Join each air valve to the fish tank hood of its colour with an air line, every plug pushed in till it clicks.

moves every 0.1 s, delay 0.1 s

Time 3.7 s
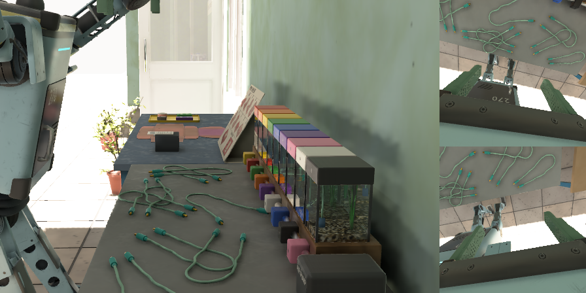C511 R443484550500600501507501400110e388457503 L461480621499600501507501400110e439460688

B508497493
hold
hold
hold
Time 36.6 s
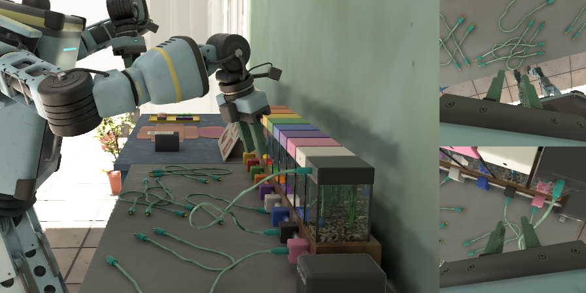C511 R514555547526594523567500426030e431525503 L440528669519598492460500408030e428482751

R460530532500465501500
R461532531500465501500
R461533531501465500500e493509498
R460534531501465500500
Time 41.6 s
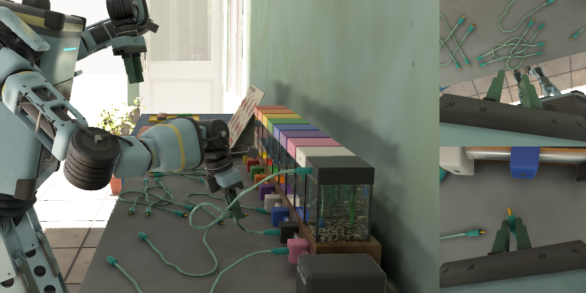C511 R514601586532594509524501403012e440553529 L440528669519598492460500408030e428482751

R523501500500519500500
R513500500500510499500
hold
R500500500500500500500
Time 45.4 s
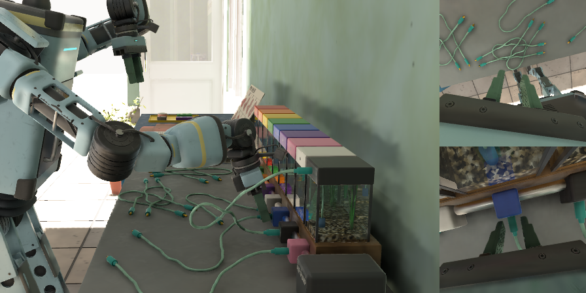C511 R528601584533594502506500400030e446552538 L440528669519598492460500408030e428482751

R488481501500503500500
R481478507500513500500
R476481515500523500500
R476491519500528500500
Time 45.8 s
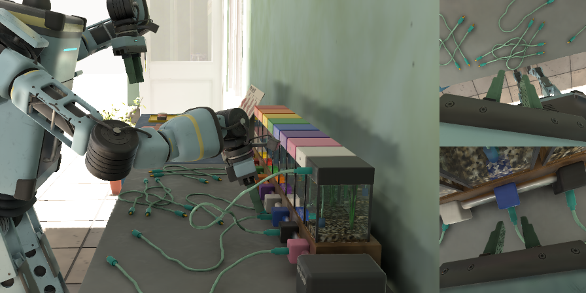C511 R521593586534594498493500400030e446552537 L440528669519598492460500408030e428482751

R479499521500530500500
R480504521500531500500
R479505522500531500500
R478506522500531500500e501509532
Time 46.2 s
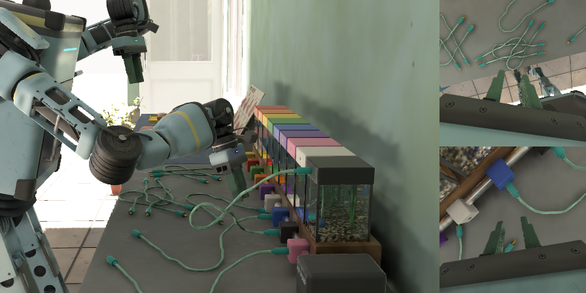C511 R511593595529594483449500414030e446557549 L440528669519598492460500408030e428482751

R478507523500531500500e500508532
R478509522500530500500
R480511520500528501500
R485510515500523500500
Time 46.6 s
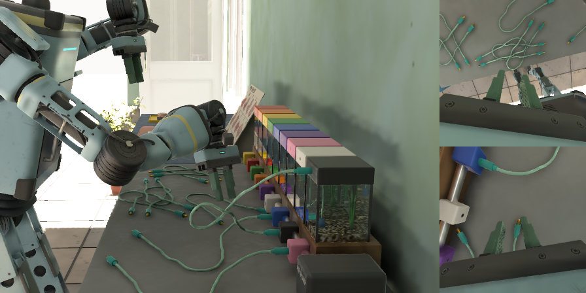C511 R502596605518594472416500446030e445561563 L440528669519598492460500408030e428482751

R490511510499516500500e498503514
R496507504500508500500
R500502501
R500500500500500500500
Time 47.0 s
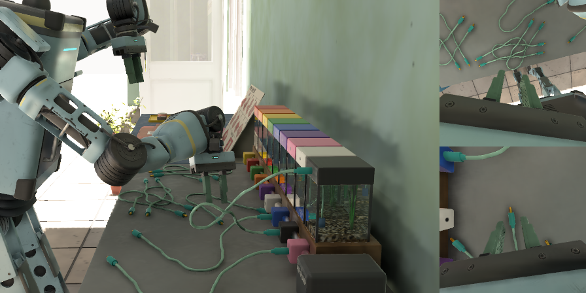C511 R498600609512594469407500464030e445562566 L440528669519598492460500408030e428482751

hold
R500501500500501500500
R502508499500503500500
R504516499500505500500
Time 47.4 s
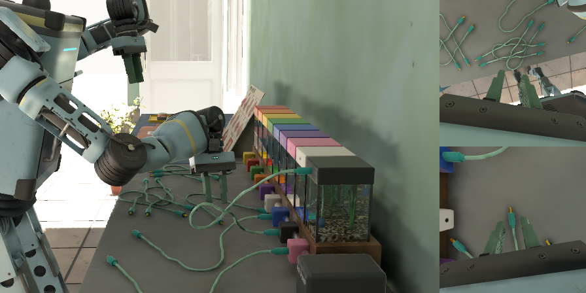C511 R499600609512594468406500465030e444563567 L440528669519598492460500408030e428482751

R504519499500505500500
R502519500
R500517500
R499514500
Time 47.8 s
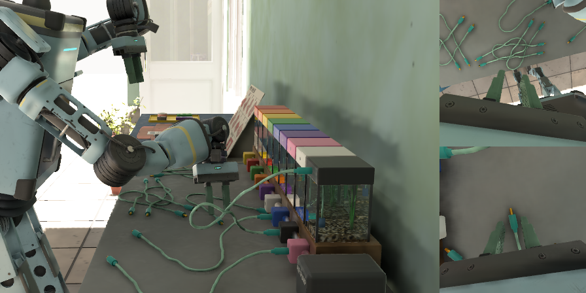C511 R500609608510594467404500471030e443564569 L440528669519598492460500408030e428482751

R500508500
hold
hold
R500500500500501500470
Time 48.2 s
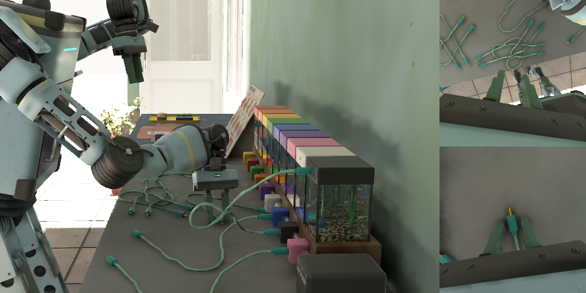C511 R500611608510594468404500470030e442565569 L440528669519598492460500408030e428482751

hold
hold
hold
hold
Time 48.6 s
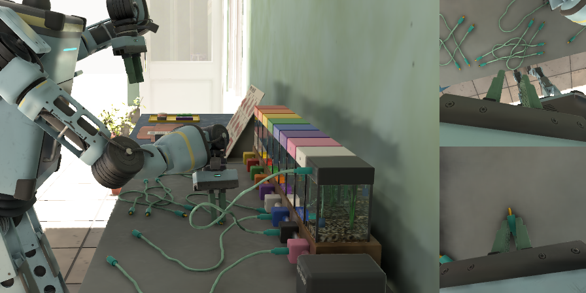C511 R500611608509594467404500471012e442565569 L440528669519598492460500408030e428482751

hold
R501489500500496500500
R503479501501491500500
R507479503501483500500
R510486503500475500500e508490487
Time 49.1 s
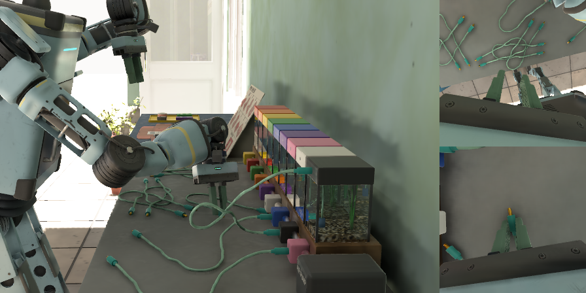C511 R501605609514594470409500458012e444563567 L440528669519598492460500408030e428482751

R511491504500471500500e508490484
R512493504500470500500
R512496504500469500500
R513497505500469500500
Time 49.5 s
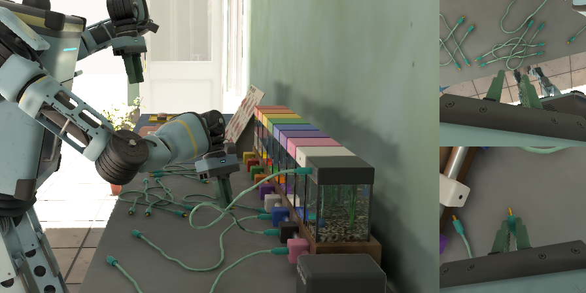C511 R506602611526594479438500422012e447559560 L440528669519598492460500408030e428482751

R513498505500469501500
R513498504500469501500
R515499503501470500500
R517500504501472500500
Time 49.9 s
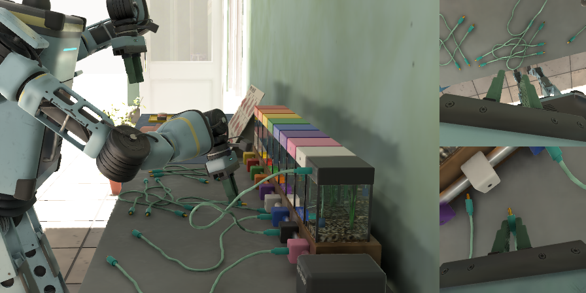C511 R512601613532594494480500402012e448556555 L440528669519598492460500408030e428482751

R518500503500477500500
R516500502500483500500e506490498
R510501501500491500500
hold
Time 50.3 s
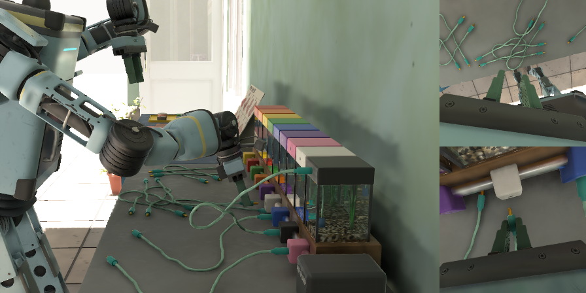C511 R519601614533594502506500400012e450552554 L440528669519598492460500408030e428482751

hold
hold
R503500496
R507500493500500499500
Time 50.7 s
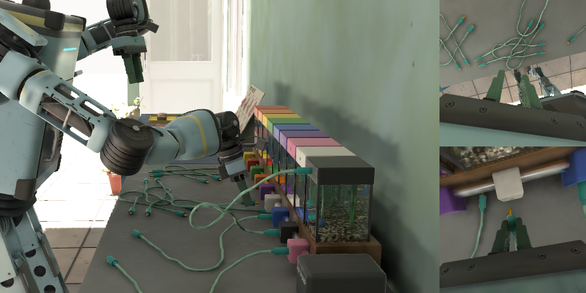C511 R519601613533594502506500400012e450552553 L440528669519598492460500408030e428482751

R508499495
R506499498
R506500501
R507500501
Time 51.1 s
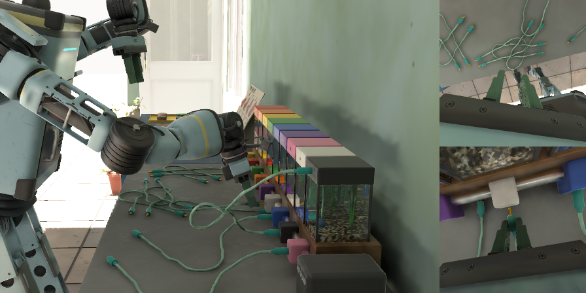C511 R522601612534594502506500400012e451552554 L440528669519598492460500408030e428482751

R507499501
R509500500500500498500
R507501500
hold
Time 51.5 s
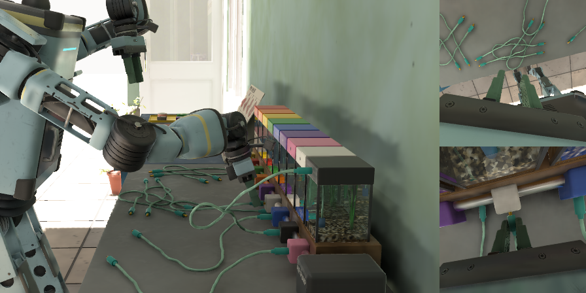C511 R524601612535594502506500400012e452551555 L439528669519598492460500408030e428482751

hold
R510500500
R515500501500500498500
R517500501501500495500
R517500501501500492500
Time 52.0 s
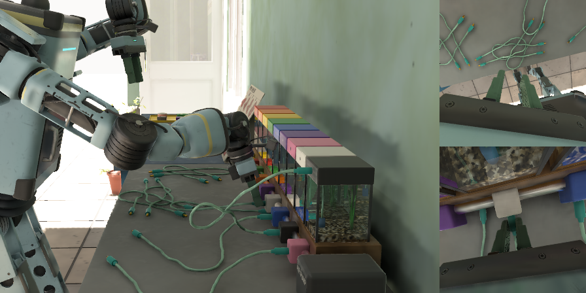C511 R526601612534594502507500400012e452550557 L439528669519598492460500408030e428482751

R518500501501500494500
R517499501501500496500
R513500501501500497500
R509500500500500497500
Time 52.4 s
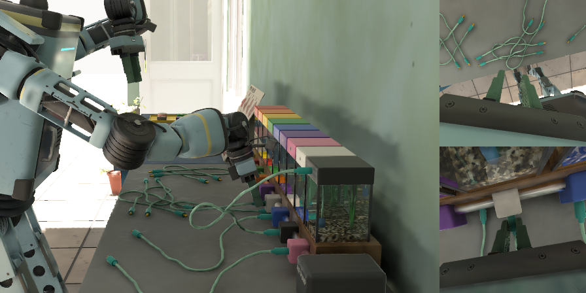C511 R526601612534594502507500400012e452550557 L439528669520598492460500408030e428482751

hold
R509500501501500497500
hold
hold
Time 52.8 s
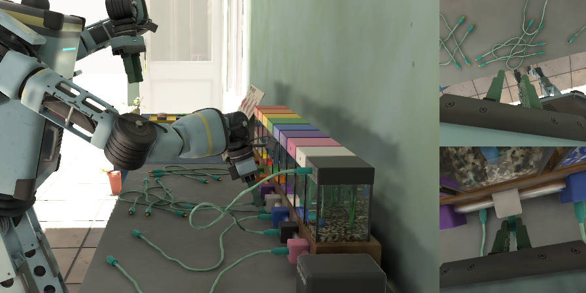C511 R526601612534594502507500400012e452550557 L439528669519598492460500408030e428482751

R505500500500500499500
R501501500500500500518
R500501500
hold
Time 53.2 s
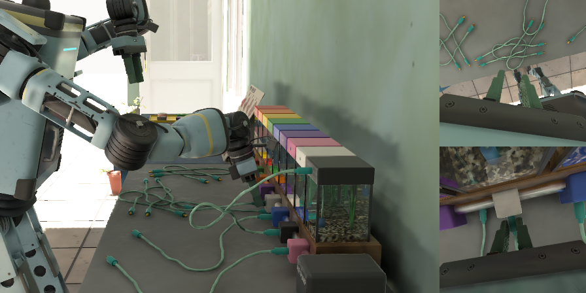C511 R526601612534594502507500400029e452550557 L440528669519598492460500408030e428482751

hold
R499498500
R495491500
R492483502
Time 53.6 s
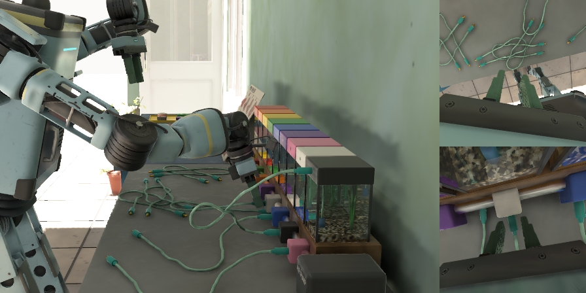C511 R525599612534594502507500400030e452551556 L440528669519598492460500408030e428482751

R491480512501502497500
R491482524501503494500e502498506
R495495535500502491500e502501518
R501509537500503490500
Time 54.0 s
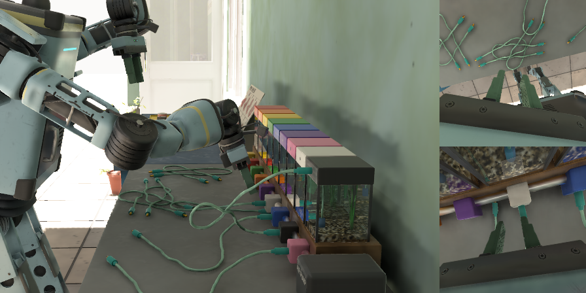C511 R522593621542591502504500400030e453550559 L440528669519598492460500408030e428482751

R502517529500502492500
R502516516500501495500
R501510506
R500503502
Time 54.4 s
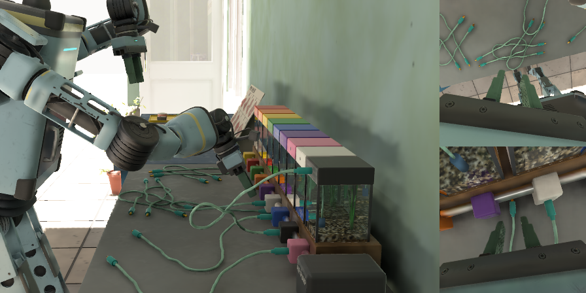C511 R522599630549587501501500400030e451553566 L440528669519598492460500408030e428482751

hold
hold
R503509499500497499492
R507519498500494499500
R508523498500494500500
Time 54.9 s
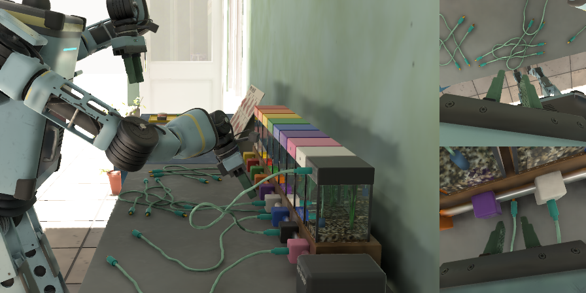C511 R523602630550587503505500400022e451554566 L440528669519598492460500408030e428482751

R507521498500496500500
R504516496500498500500
R503510493
R503504489
